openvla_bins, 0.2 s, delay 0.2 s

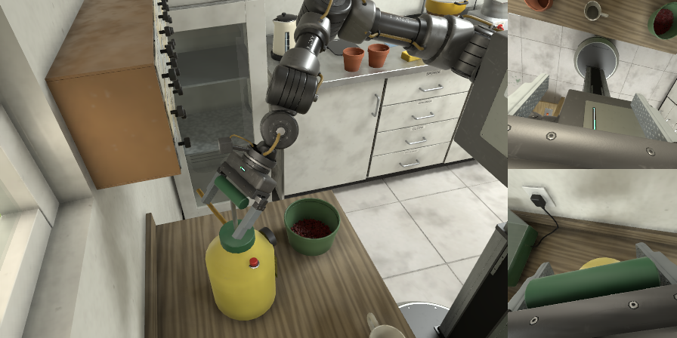R -64 94 737, -54 83 17, -59 -51 62, 110. L 381 -75 463, 6 76 65, -22 -62 75, 110. Camera 872, -6 -76 -65

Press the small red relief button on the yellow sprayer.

155 146 131 135 124 138 162 128 128 128 128 128 128 255
